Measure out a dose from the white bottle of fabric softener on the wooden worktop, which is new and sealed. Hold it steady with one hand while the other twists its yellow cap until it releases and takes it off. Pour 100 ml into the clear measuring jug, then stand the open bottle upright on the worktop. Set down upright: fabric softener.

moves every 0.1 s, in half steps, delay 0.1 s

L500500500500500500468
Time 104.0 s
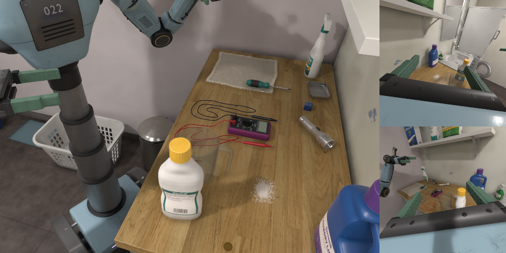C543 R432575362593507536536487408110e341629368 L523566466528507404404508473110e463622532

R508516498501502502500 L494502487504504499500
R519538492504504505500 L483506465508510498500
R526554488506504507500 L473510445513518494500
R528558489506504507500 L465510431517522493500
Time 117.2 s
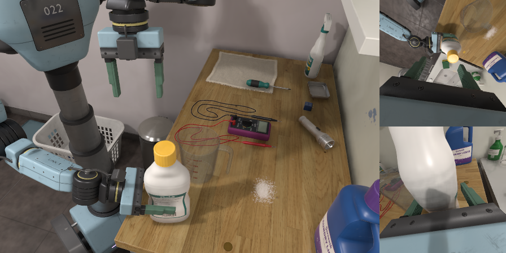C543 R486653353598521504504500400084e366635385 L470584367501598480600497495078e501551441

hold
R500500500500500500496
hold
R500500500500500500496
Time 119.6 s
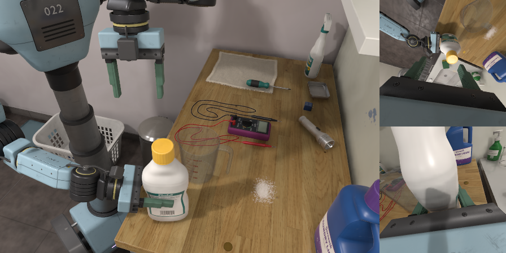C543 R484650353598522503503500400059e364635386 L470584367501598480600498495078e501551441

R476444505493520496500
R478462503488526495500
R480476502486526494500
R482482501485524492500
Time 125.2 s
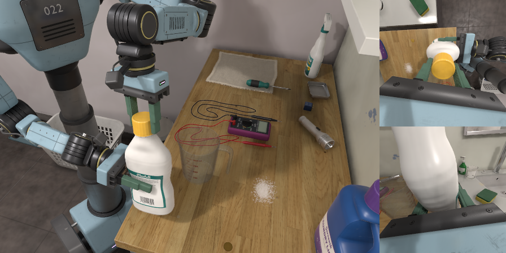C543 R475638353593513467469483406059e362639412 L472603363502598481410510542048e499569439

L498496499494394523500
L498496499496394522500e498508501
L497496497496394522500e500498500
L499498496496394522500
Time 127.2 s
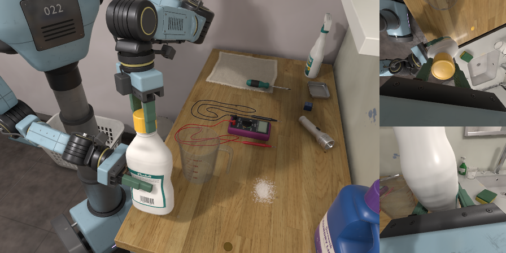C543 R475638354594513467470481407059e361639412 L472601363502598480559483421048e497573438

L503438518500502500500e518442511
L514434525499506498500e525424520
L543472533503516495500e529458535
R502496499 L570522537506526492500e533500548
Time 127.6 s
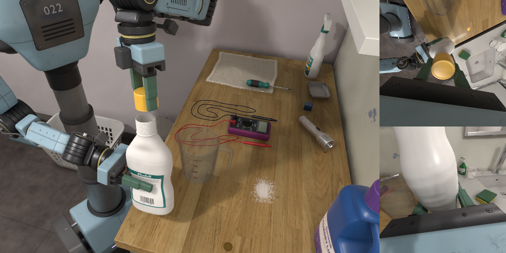C543 R475638354594513467470481407059e361639412 L474588367502598479556481419048e500563440

R521502494492496502500 L582550538506530492500e533522555
R542500487485492505500 L584552537505530490500e532520557
R561502480478488509500 L582554536505530488500
R568506477472488513500 L577554535505528490500
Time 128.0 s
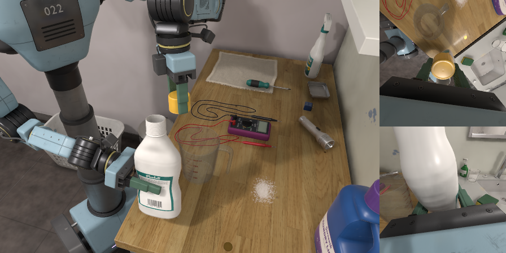C543 R482640352594514470475473407059e364639407 L492598375505598483535482408048e508564452

R566504478468488512500 L577558535505526490500
R558508485466490512500 L576564536503526491500
R544506487466494510500e535476462 L572564532503526491500
R531504493465494508500e527480479 L568566532504524493500
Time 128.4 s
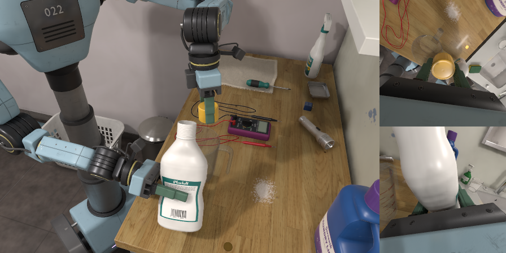C543 R496642347595516474486449415059e374635392 L509612383509598485514484402048e512570463

R518504499464496507500e519488492 L566570530504522493500e504534534
R509504503468498504500e511496503 L565574528502520493500
R504502507473500502500e507500508 L563574527502518493500
R501500504478500503500e503502510 L563574529502518493500
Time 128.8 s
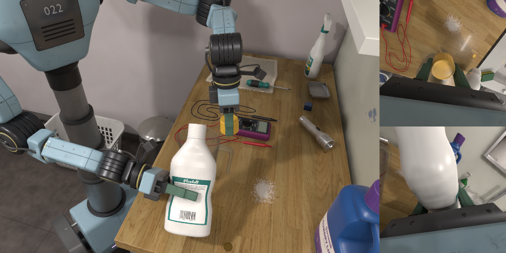C543 R500644347595514473491429430059e378632390 L525628389512598486497486401048e513576470

R499498502488500502500 L563574529502520493500
L561576528504520493500
L553582524502516493500
L541586519501512496500
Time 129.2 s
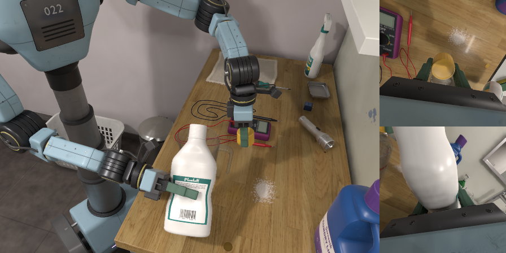C543 R500644347595514472492424436059e379632391 L539645396515598487482490402048e512581474

L527588513501508496500
R500494500498500499500 L512584507501506498500
L503572503
R498496501 L500558500
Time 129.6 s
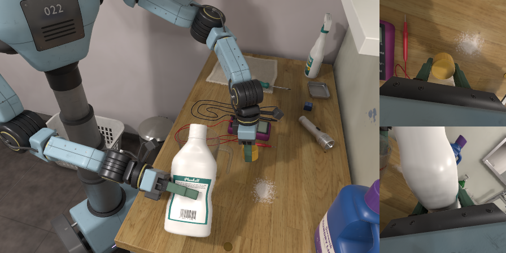C543 R500644347595513472492423436059e379632391 L544664398515598487476491403048e509589472

L498542499
L498530501
L498514501
L499504502
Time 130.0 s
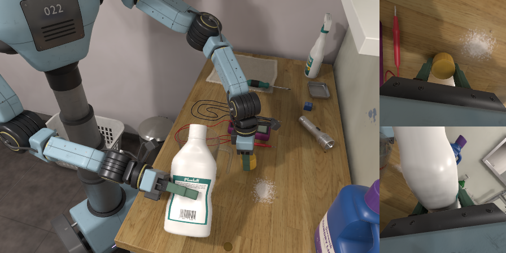C543 R500644347595513472492423436059e379632391 L544673398516598487476491403048e506594469

hold
hold
hold
hold
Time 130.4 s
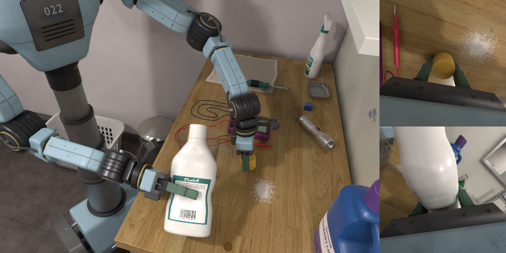C543 R500644347595513472492423436059e379632391 L544673398516598487476491403048e506594469

R499494502
hold
hold
hold
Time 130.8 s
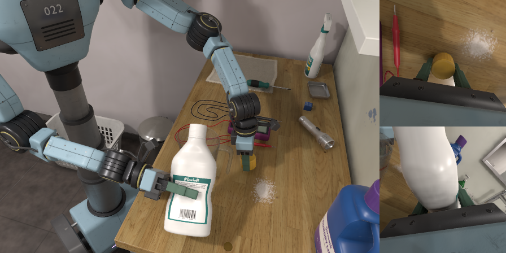C543 R500644347595513472492423436059e379632391 L544673398516598487476491403048e506594469

R499492496492500500500 L498498501500500500530
R498492494484500501500 L498494501
R497490490477500501500e500500500 L500476500
R495490491475500501500 L499454502
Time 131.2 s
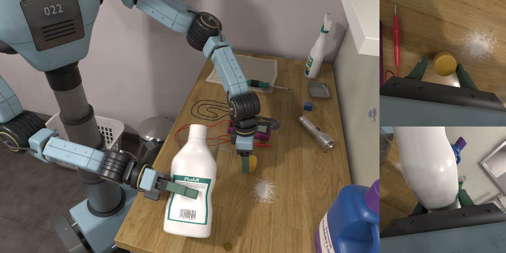C543 R500644346595512471493418443059e379632390 L544672398516598487476491403076e506594469

R497486490476500503500 L494434508498500499500
R497486490478500503500 L489426512
R498486492482500501500 L484432515499500498500
R496490495485500500500e502500506 L480440517499500496500
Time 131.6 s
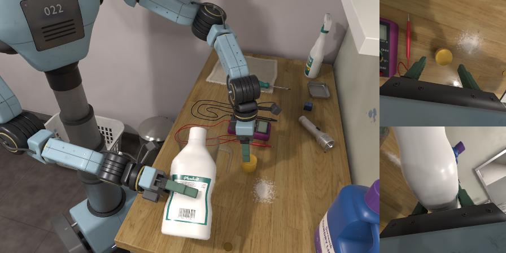C543 R500642344595509469495409458059e379632389 L542658400517598486476490403078e510588475

R499490496492500500500e504500507 L480450517497500497500
Re501500504 L486460515
R498494501498502499500 L492480509
L496494501
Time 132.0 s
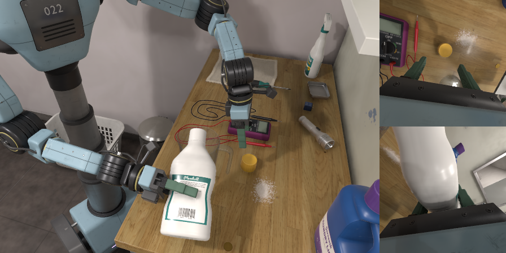C543 R500641343595508469496407463059e379632390 L539648403519597484476489404078e513584483

hold
hold
hold
R500490500494500500500
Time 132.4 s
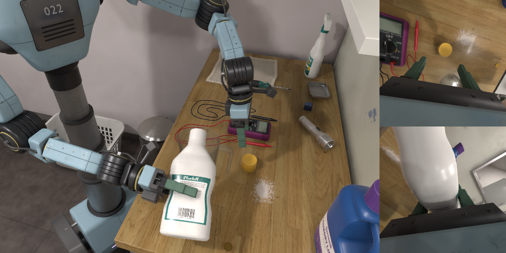C543 R499641343594508468495407463059e379632391 L538648403518597485476489404078e513583483

R499484496487500500500
R499482496484500501500
R499482496486500502500
R499484498488500502500
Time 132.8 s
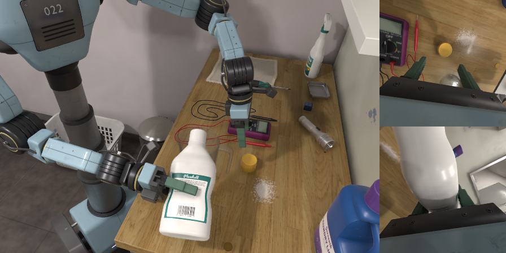C543 R499639342594506468496404472059e379632390 L538648403518597485476489404078e513583483

R498484501489500499500
R498488501491500498500
hold
R499494498498500501500
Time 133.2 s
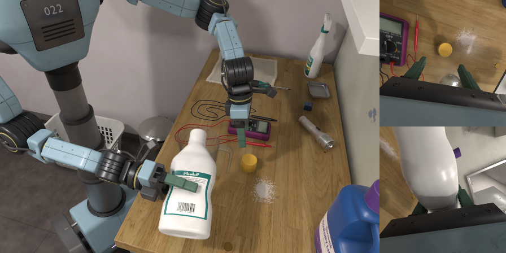C543 R499637342594504467497402478059e379632390 L538648403518597485476489404078e513583483

hold
hold
hold
hold
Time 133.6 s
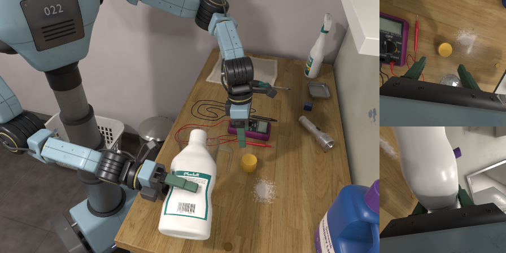C543 R499637342594505467497402478059e379632389 L538648403518597485476489404078e513583483

R499496502
hold
hold
hold
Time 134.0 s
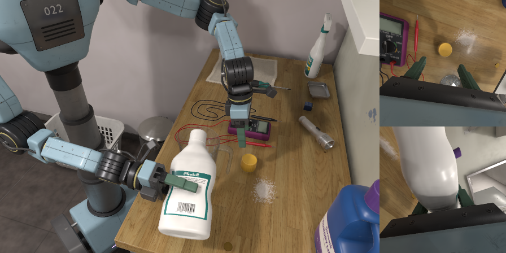C543 R499637342594505467497402478059e379632390 L538648403518597485476489404078e513583483

hold
hold
hold
hold
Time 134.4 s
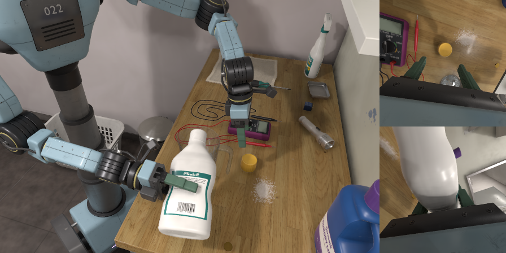C543 R499637342594505467497402478059e379632390 L538648403518597485476489404078e513583483

hold
hold
hold
hold
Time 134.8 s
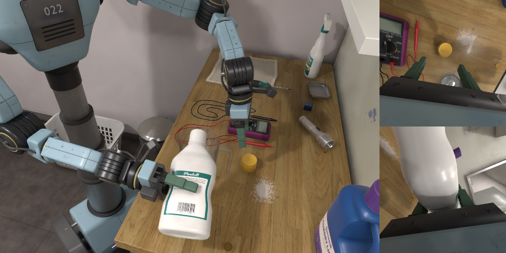C543 R499637342594505467497402478059e379632390 L538648403518597485476489404078e513583483

R498494501498500499500
R498492501496500499500
hold
hold
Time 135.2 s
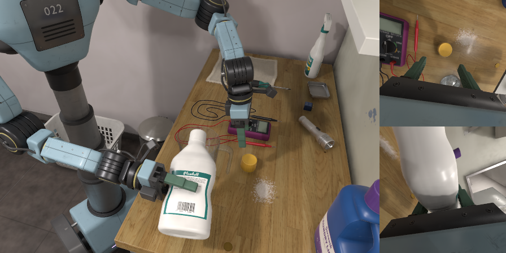C543 R499637342594504467497402480059e379632389 L538648403518597485476489404078e513583483

hold
hold
hold
hold
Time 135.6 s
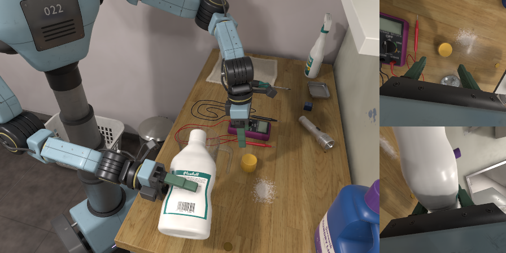C543 R499637342594504467498402480059e379632390 L538648403518597485476489404078e513583483

hold
hold
hold
hold
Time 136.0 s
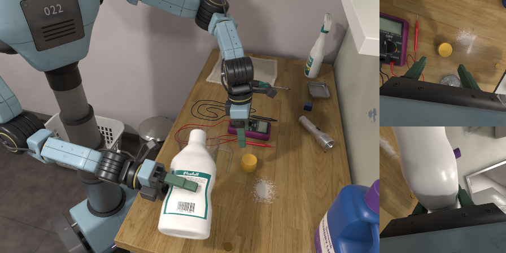C543 R499637342594504467498402480059e379632390 L538648403518597485476489404078e513583483

R500494500
R500492500498500499500
hold
hold
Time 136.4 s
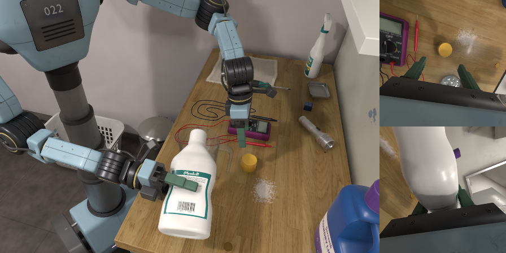C543 R499636342594504467497402481059e379632389 L538648403518597485476489404078e513583483

hold
hold
hold
hold
